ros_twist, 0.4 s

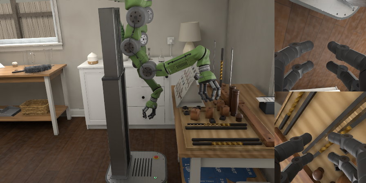R 467 -345 932, 18 -41 -90, -66 63 -42, 23, tips 18 -20 146, 18 20 147, -18 20 147, -18 -20 146. L 75 288 547, -36 -2 -93, -88 -33 34, 20, tips 18 18 146, 18 -18 146, -18 -18 146, -18 18 146. Base. Camera 211 -1610 1402, -10 94 -31, 99 9 -5

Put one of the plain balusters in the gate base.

right_twist: {linear: {x: -0.062, y: -0.125, z: -0.082}, angular: {x: 0.37, y: 0.06, z: -0.61}}
right_gripper: {position: 0.024}
right_thumb: {thumb_x: 0.000, thumb_y: 0.000, thumb_z: 0.000}
right_index: {index_x: 0.000, index_y: 0.000, index_z: 0.000}
right_middle: {middle_x: 0.000, middle_y: 0.000, middle_z: 0.000}
right_ring: {ring_x: 0.000, ring_y: 0.000, ring_z: 0.000}
left_twist: {linear: {x: 0.000, y: -0.001, z: 0.000}, angular: {x: 0.00, y: 0.00, z: 0.00}}
left_gripper: {position: 0.020}
left_thumb: {thumb_x: 0.000, thumb_y: 0.000, thumb_z: 0.000}
left_index: {index_x: 0.000, index_y: 0.000, index_z: 0.000}
left_middle: {middle_x: 0.000, middle_y: 0.000, middle_z: 0.000}
left_ring: {ring_x: 0.000, ring_y: 0.000, ring_z: 0.000}
cmd_vel: {linear: {x: 0.000, y: 0.000}, angular: {z: 0.000}}
